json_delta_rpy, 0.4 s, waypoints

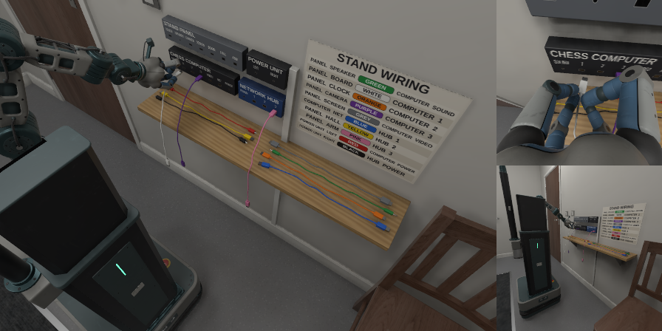R 128 -583 928, 7 -80 -59, -77 34 -55, 11, tips 0 -14 158, 21 0 124, 0 17 160, -12 0 161. Base. Camera -701 50 1693, 36 -49 -80, -80 -60 0

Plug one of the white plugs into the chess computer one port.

{"arm": {"position": {"x": 0.0, "y": -2.4, "z": 0.3}, "rotation": {"roll": -0.2, "pitch": -0.1, "yaw": 0.0}, "grip": 0.00, "thumb": {"thumb_x": 0.0, "thumb_y": -0.3, "thumb_z": -0.2}, "index": {"index_x": 0.1, "index_y": 0.0, "index_z": 0.1}, "middle": {"middle_x": 0.0, "middle_y": -5.0, "middle_z": -2.1}, "ring": {"ring_x": 6.4, "ring_y": 0.0, "ring_z": -3.4}}, "base": {"forward": 0.2, "left": 0.0, "turn_left": 0.0}}
